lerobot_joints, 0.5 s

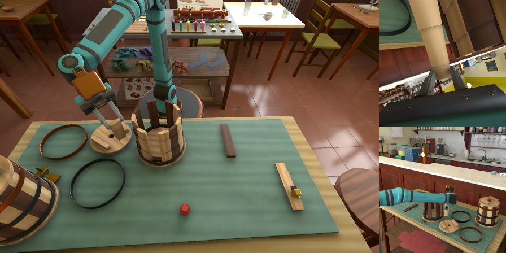R joints 4 -3 108 73 62 -90, 717 148 232, 43 82 -38, -86 50 9, 36. Base. Camera 1002 485 661, -62 -18 -76, -32 95 3
{"j1.pos": 3.6, "j2.pos": -2.8, "j3.pos": 107.7, "j4.pos": 72.6, "j5.pos": 62.3, "j6.pos": -90.4, "grip.pos": 33, "forward.pos": 0.0, "left.pos": 0.0, "turn_left.pos": 0.0}

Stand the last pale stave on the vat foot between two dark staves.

{"j1.pos": 10.6, "j2.pos": -12.3, "j3.pos": 125.7, "j4.pos": 95.8, "j5.pos": 76.7, "j6.pos": -113.4, "grip.pos": 0, "forward.pos": 0.0, "left.pos": 0.1, "turn_left.pos": 0.0}
